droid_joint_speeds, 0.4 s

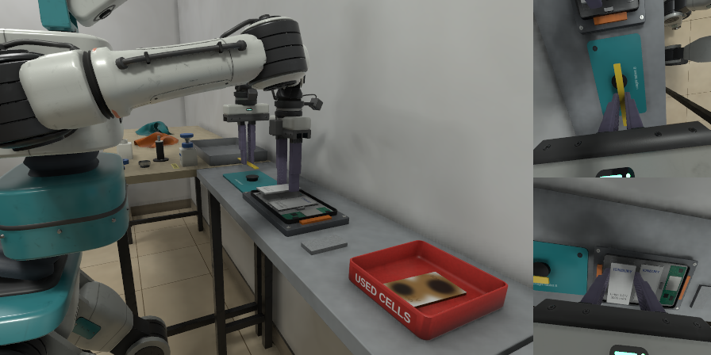R joints 101 5 -100 69 -76 88 -119, 506 -5 865, -2 -4 -100, 2 -100 4, 53. L joints 100 44 -94 98 -82 92 -35, 478 214 883, 0 -1 -100, -100 -2 0, 13. Torso joints 260. Base. Camera 160 -687 1100, 37 89 -28, 92 -39 0

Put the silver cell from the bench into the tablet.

[-0.01, 0.00, -0.01, -0.01, -0.01, -0.01, 0.00, 0.62, 0.00, 0.00, 0.00, 0.00, 0.00, 0.00, 0.00, 1.00, 0.000, 0.000, 0.000, 0.000]
